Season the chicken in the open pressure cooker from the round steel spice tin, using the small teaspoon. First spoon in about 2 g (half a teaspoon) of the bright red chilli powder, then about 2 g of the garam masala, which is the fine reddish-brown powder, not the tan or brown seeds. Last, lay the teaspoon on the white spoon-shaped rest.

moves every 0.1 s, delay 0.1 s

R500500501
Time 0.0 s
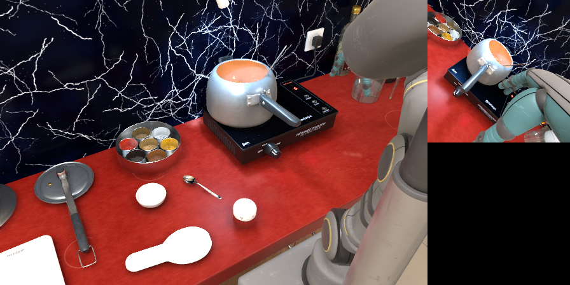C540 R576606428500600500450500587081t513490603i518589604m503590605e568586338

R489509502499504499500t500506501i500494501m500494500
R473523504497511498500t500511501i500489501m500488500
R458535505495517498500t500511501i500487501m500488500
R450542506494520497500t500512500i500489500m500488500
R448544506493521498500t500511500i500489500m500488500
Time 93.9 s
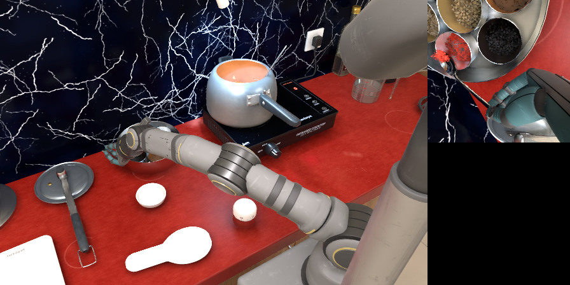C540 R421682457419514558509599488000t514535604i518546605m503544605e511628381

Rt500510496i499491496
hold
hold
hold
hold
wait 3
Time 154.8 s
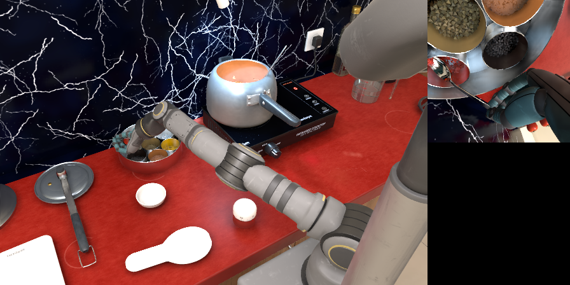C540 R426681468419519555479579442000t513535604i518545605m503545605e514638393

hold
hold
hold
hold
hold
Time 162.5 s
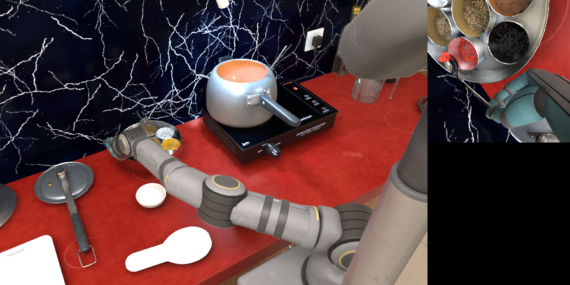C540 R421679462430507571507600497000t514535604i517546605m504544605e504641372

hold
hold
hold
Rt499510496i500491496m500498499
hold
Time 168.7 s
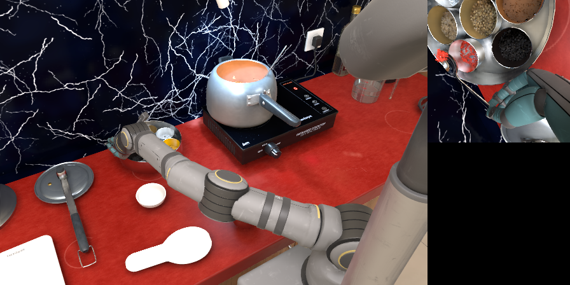C540 R422679462426513566514599497000t513535604i518546605m504545605e505639374

hold
hold
hold
hold
hold
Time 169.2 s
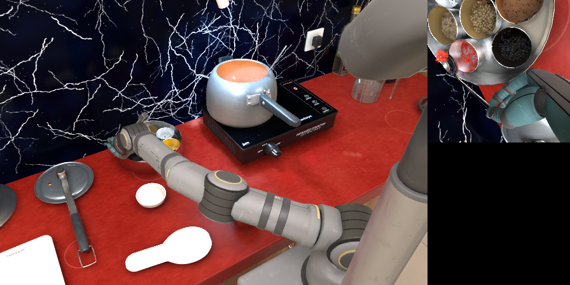C540 R422679462426513566514599497000t513535604i518546605m504545605e505639373

hold
hold
hold
hold
R501496502494500503500
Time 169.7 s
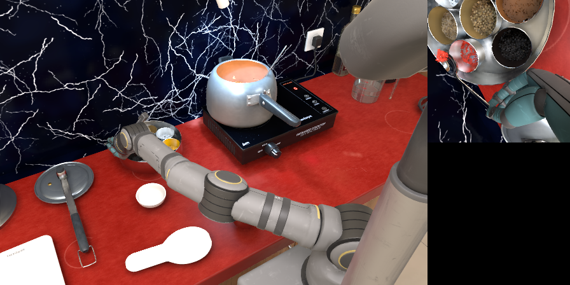C540 R422679462426513566514599497000t513535604i518546605m504545605e505639374

R500493503489501506500
R500492504484502508500
R500492504482503509500
R501492505482503509500t500509496m500496498
R502492506482503510500
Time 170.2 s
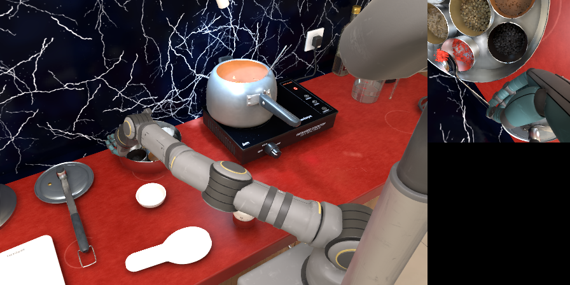C540 R422677463426518565505598480000t513535604i518546605m504545605e507638379

R502492507482502510500
R503493508483502511500
R502495508484503511500
R502497507486504512500
R502499506487505512500
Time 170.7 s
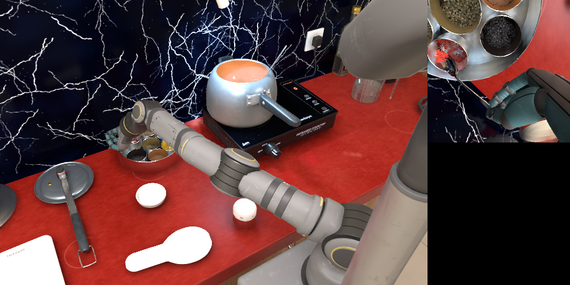C540 R422675466426522563490590457000t513535603i518546605m504544605e511637388

R502499505487505513500
R502500505487506513500
R502501505487505513500
R502503505487503511500
R502504504489501508500
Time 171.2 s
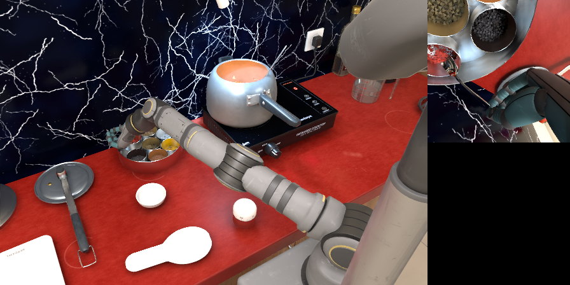C540 R423675468427521565471577443000t513535603i518546605m504544605e514637392

R502508502496501501500
R501511501504501495500
R502511501509500491500
R503509502510498490500
R504507503508498492500
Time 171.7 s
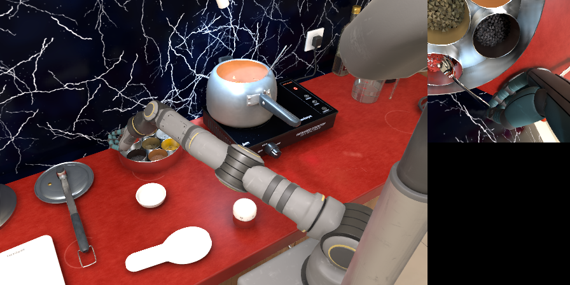C540 R423679469428522566472577443000t513535603i518545605m504544605e514639393

R504504503507498493500
R503501502509499493500
R502499501512499492500e492499487
R501498499513498490500
R500498496513496488500
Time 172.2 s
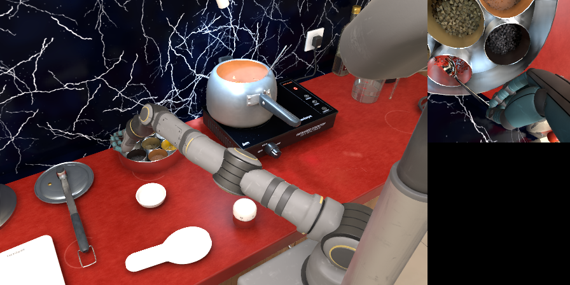C540 R424680470429522567483587453000t513535603i518545605m504544605e513640392

R499499493514495487500
R498500491516496487500
R498501490517496488500
R497501490518497488500m500498499
R497500490517497489500
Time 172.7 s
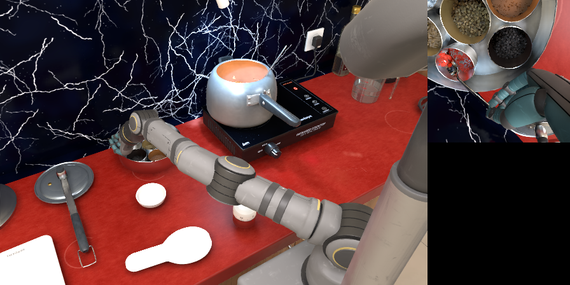C540 R423680466429520567501596472000t513535604i518546605m504543604e509640385

R496498490517497489500
R496497490516497490500
R496498491515497491500t499510496
R497498493510498494500
hold
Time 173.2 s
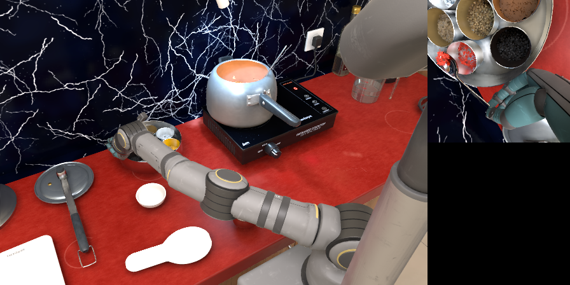C540 R421680463428515568516599495000t513535603i518546605m503544605e506641377

R501499499502500499500
hold
hold
hold
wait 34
R515487496503498499500
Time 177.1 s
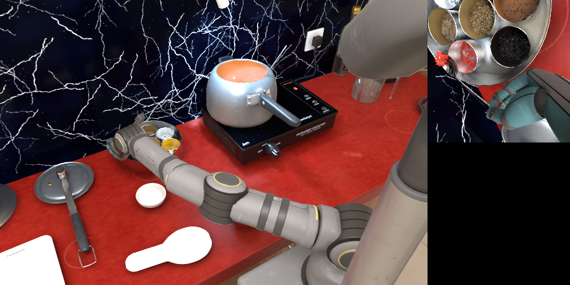C540 R421680462428514568518598498000t513535603i518546605m503544605e505642375

R530476492507496498500e498466458
R542467487509494497500e502454449
R548466485510494496500t501512496i499490496
R549466486510494496500t501514494i499489495m500496498
R550466486511494497500t501516494i499488495
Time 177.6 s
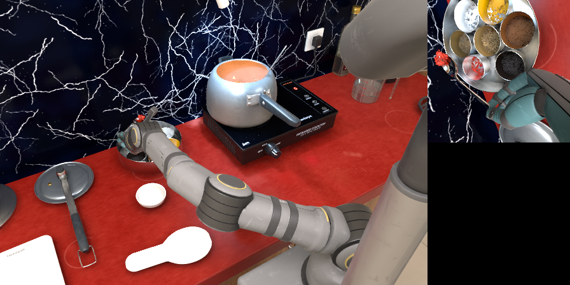C540 R434669458424510564521597510000t513535604i518545605m503544605e505629361

R550466488510494497500
R550466490510494497500
R550466495509495497500t501515493i498488494e534455487
R550466500508497498500e535461491
R550467508506499499500e532468496
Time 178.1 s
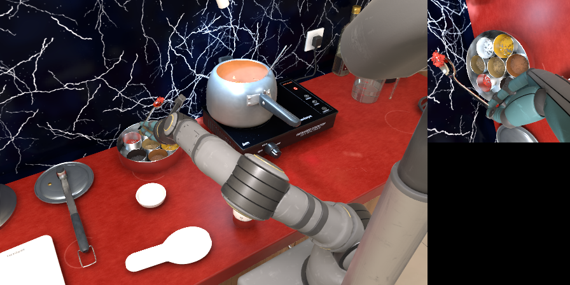C540 R453655453419504559523594525000t513535604i518545605m503544605e517608351

R549469514504501499500
R547470521502503499500t501512495i500490496m501496498
R545472525501505500500t501510497i500492497m501497499
R544474528500506500500
R544477529499507500500t500510496
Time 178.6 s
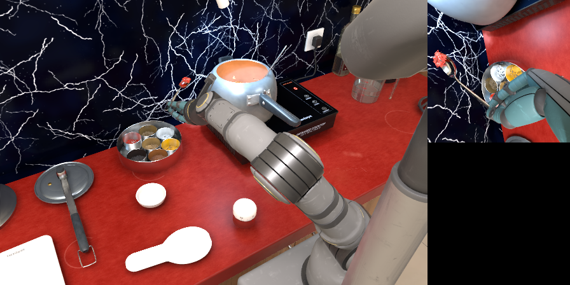C540 R473642460421502561525592529000t513535604i518545605m504544605e528597351

R544482530499506499500e503497511
R543487530498506499500
R543492530497506499500
R542496529495506501500t501511495m500497498
R538495527493505505500
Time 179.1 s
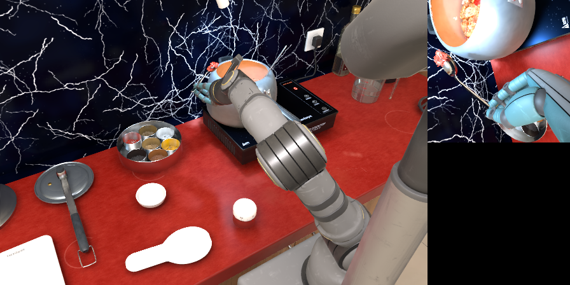C540 R491636472426505568528593524000t513535604i517546605m504544605e530595355

R533493524491505510500
R525489519489504515500t500510497
R518487514488503518500
R512486511488503520500t500512496i499490496
R509485508489503521500t500510496i499492497
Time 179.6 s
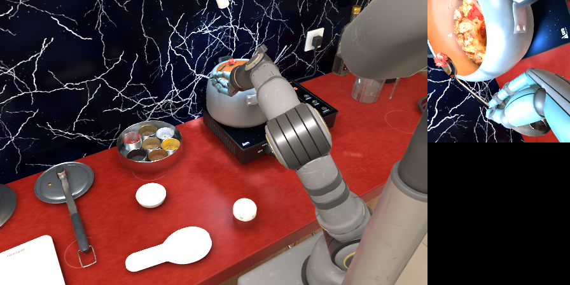C540 R502633480430502571512599509000t513535604i517545605m504544605e534593364

R507485507489503521500
R506485507489504521500e508498511
R505486507489504521500e506499511
R505486507489504521500e506500510
R506487507489504521500e507499510
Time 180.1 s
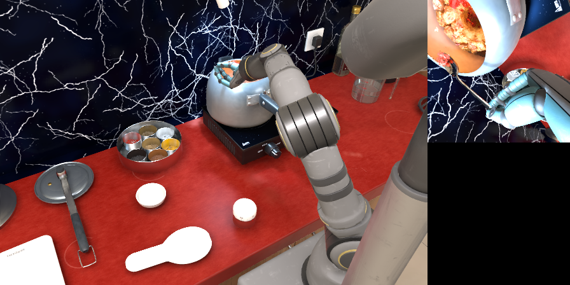C540 R505627483435493575483598494000t513535604i517546605m504544605e538592370

R506487508489505521500e506500510
R506488509489506520500
R507488509489506520500
R508488510489506520500
R508489510488506520500
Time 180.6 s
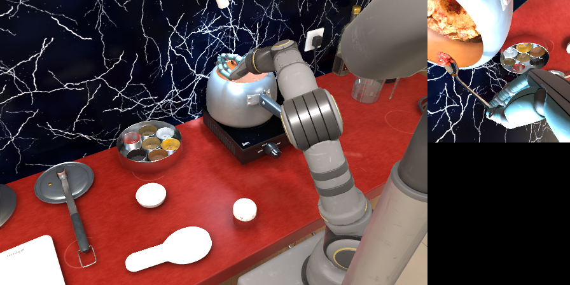C540 R507621486444488582454587482000t513535604i517546605m504544605e541592374

R509490511488507520500
R509491511488507519500
R510492512488508519500
R511493513487508519500
R511494513487508519500
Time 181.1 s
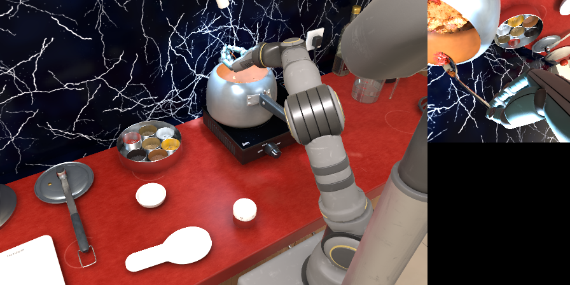C540 R511617491456488589430567474000t513535604i517546605m504544605e543592377

R512494513486508518500e499504510
R512495513486508518500
R512496513487508517500
R509498510491506512500
hold
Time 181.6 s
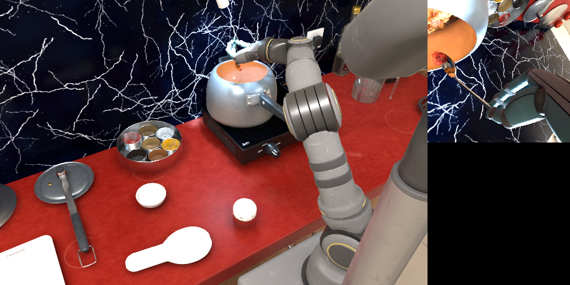C540 R516616496469496595413541473000t513535604i517546605m504544605e543593381

R502499502498501502500
hold
hold
hold
hold
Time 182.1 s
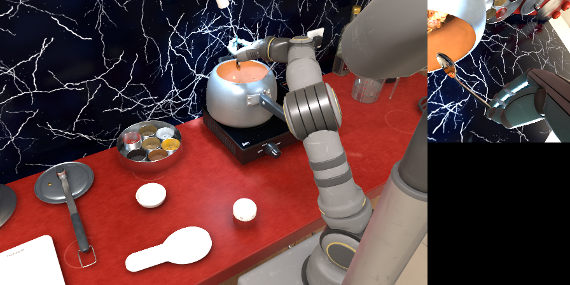C540 R517616497470498595411538473000t513535604i517545605m504544605e543594382

hold
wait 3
Rt500510496m500498499
hold
hold
hold
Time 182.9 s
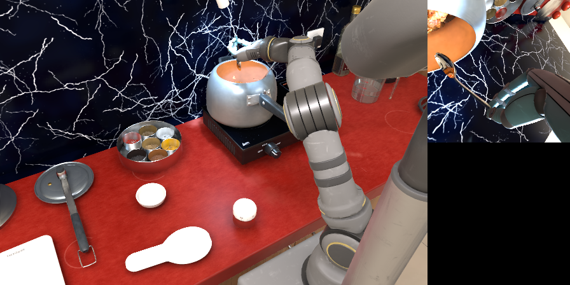C540 R517615497470498595411538473000t513535604i517545605m503545605e543594382

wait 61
R499500500500500499500
R495499495504497495500
R490498490509494489500
R487498486512492485500
R486499485514491483500
